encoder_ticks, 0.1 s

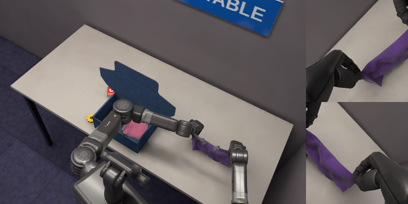R joints 72 29 -65 74 59 -60 15, 642 -127 909, 3 1 -100, 90 44 3, 0, tips 13 44 122, 18 55 125, 3 53 124, -13 50 122, -28 52 109. L joints 81 24 -84 88 42 -76 72, 592 65 909, 4 0 -100, -100 -6 -4, 0, tips 17 -47 121, 16 -59 126, 5 -50 123, -13 -48 122, -28 -50 110. Torso joints 283. Base. Camera -168 -320 2297, 43 40 -81, 72 -69 4
2871,2378,1303,2890,2722,1362,2219,0,13,44,122,18,55,125,3,53,124,-13,50,122,-28,52,109,2967,2317,1092,3052,2524,1178,2866,0,17,-47,121,16,-59,126,5,-50,123,-13,-48,122,-28,-50,110,283,0,0,2048

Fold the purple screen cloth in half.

2886,2376,1311,2891,2725,1348,2223,0,19,71,108,20,37,117,4,48,121,-13,50,122,-28,52,109,2982,2320,1104,3054,2539,1168,2849,0,19,-70,109,20,-37,117,5,-44,120,-13,-48,122,-28,-50,110,283,0,0,2048
